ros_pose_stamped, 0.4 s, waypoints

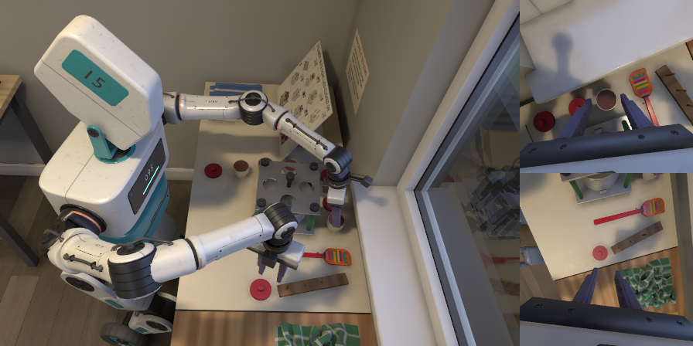R 520 -120 193, 0 0 -100, 98 -17 0, 40. L 677 187 83, 20 0 -98, 0 -100 0, 67. Base. Camera 558 -571 1172, -12 61 -78, 97 25 5
right_pose: {position: {x: 0.5199, y: -0.1204, z: 0.1926}, orientation: {x: 0.766, y: 0.643, z: 0.000, w: 0.001}}
right_gripper: {position: 0.0399}
left_pose: {position: {x: 0.6774, y: 0.1868, z: 0.0834}, orientation: {x: 0.995, y: -0.002, z: 0.100, w: 0.001}}
left_gripper: {position: 0.0675}
base: {forward: 0.0000, left: 0.0000, turn_left: 0.000}

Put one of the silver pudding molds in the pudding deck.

right_pose: {position: {x: 0.5199, y: -0.1204, z: 0.1929}, orientation: {x: 0.766, y: 0.642, z: 0.000, w: 0.000}}
left_pose: {position: {x: 0.6772, y: 0.1864, z: 0.0729}, orientation: {x: 0.995, y: -0.004, z: 0.101, w: 0.001}}
base: {forward: 0.0001, left: 0.0001, turn_left: 0.000}
